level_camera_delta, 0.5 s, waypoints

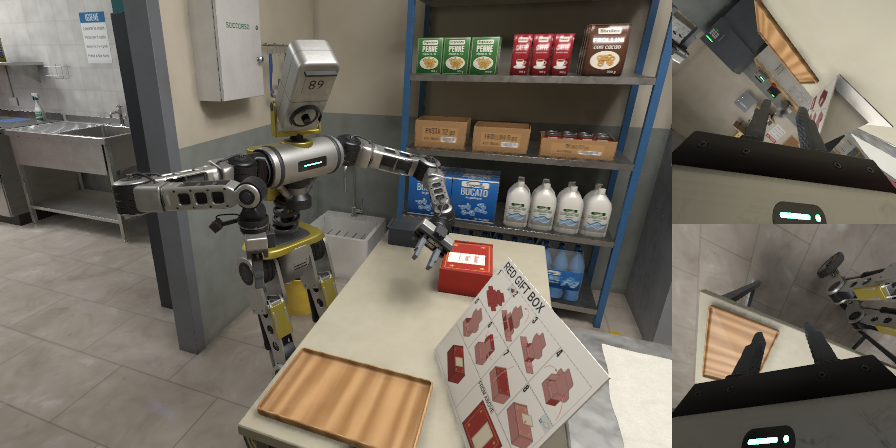R -186 488 906, 0 100 0, -26 0 97, 55. L 238 524 1065, -45 32 -84, 79 58 -21, 36. Base. Camera 700, 0 36 93, 100 0 0

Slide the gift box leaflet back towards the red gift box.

R501500500500500500500 L576562347502472488500 B500500501
